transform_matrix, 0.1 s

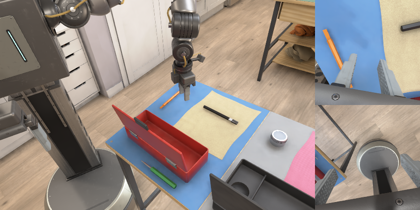R 455 37 1077, 0 0 -100, 0 -100 0, 110. L 234 559 856, 0 1 -100, 100 -8 0, 37. Base. Camera 846 236 1444, -70 23 -67, 41 91 -11
right matrix: 1.000 0.000 -0.001 0.455 0.000 -1.000 -0.001 0.037 -0.001 0.001 -1.000 1.077; gripper: 0.110
left matrix: 0.085 0.996 0.003 0.234 0.996 -0.085 0.006 0.559 0.006 0.002 -1.000 0.856; gripper: 0.037
base: 0.000 0.000 0.000

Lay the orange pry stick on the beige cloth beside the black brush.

right matrix: 1.000 0.000 0.000 0.455 0.000 -1.000 -0.001 0.037 0.000 0.001 -1.000 1.077
left matrix: -0.253 0.967 -0.007 0.195 0.967 0.253 0.002 0.534 0.004 -0.007 -1.000 0.860
base: 0.000 0.000 0.001
